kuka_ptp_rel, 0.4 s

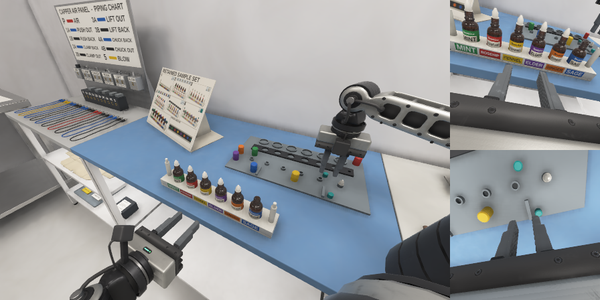R joints 99 106 -94 108 -91 96 65, 277 -523 91, 0 1 -100, -89 -45 0, 24. L joints 47 28 -86 113 -15 -22 -114, 384 -123 45, 43 -89 -17, -90 -44 0, 41. Torso joints 389. Base. Camera 113 -50 422, 69 -47 -55, -57 -82 0

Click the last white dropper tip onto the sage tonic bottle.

R: PTP_REL {A1 -0.92, A2 2.21, A3 -3.29, A4 -10.37, A5 -1.57, A6 -4.33, A7 -12.90}
L: PTP_REL {A1 -0.08, A2 -0.01, A3 0.03, A4 -0.08, A5 -0.08, A6 0.08, A7 0.01}
